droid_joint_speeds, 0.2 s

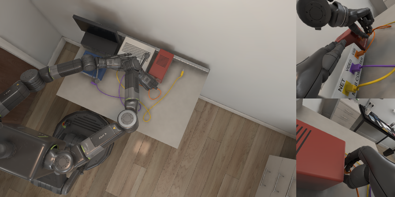R joints 85 39 -99 62 -121 102 -44, 548 -445 50, 5 -11 -99, -35 -93 8, 9, tips 15 35 124, 24 60 126, 7 59 125, -10 43 55, -22 42 51. L joints 67 -11 -70 47 69 -29 -21, 582 -250 68, 26 -34 -91, -38 83 -42, 29, tips 55 -104 75, 26 -143 97, 4 -153 102, -18 -145 97, -40 -123 85. Torso joints 314. Base. Camera 271 -523 1363, 14 5 -99, 35 -94 0

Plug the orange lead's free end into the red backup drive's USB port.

[-0.01, -0.14, -0.03, -0.23, -0.01, 0.03, -0.08, 1.00, 0.000, 0.000, 0.000, 0.000, 0.000, 0.000, 0.000, 0.000, 0.000, 0.000, 0.000, 0.000, 0.000, 0.000, 0.000, 0.00, 0.00, 0.00, 0.00, 0.00, 0.00, 0.00, 0.69, 0.000, 0.000, 0.000, 0.000, 0.000, 0.000, 0.000, 0.000, 0.000, 0.000, 0.000, 0.000, 0.000, 0.000, 0.000, 0.000, 0.000, 0.000, 0.00]
